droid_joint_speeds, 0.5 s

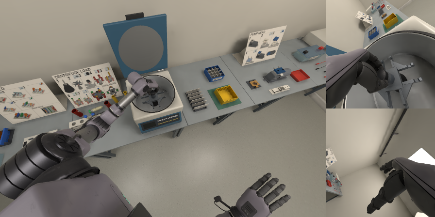R joints -34 17 140 91 20 -114, 414 -302 393, 87 -43 -24, 41 38 83, 96, tips 15 -12 123, 26 105 124, 5 106 125, -16 106 122, -40 102 103. L joints 7 30 97 34 -69 -13, 505 425 202, -5 7 -100, -97 25 6, 29, tips 16 -25 124, 22 -68 125, 5 -68 125, -12 -43 56, -28 -40 51. Torso joints 619. Base. Camera 205 42 930, 32 29 -90, 68 -73 0

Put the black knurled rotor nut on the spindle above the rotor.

[0.00, 0.00, 0.00, 0.00, 0.00, 0.00, 0.00, 0.000, 0.000, 0.000, 0.000, 0.000, 0.000, 0.000, 0.000, 0.000, 0.000, 0.000, 0.000, 0.000, 0.000, 0.000, 0.00, -0.01, -0.02, 0.00, 0.01, -0.01, 0.86, -0.003, 0.000, 0.000, 0.000, 0.000, 0.000, 0.000, 0.000, 0.000, 0.000, 0.000, 0.000, 0.000, 0.000, 0.000, 0.000, 0.000, 0.000, 0.000]
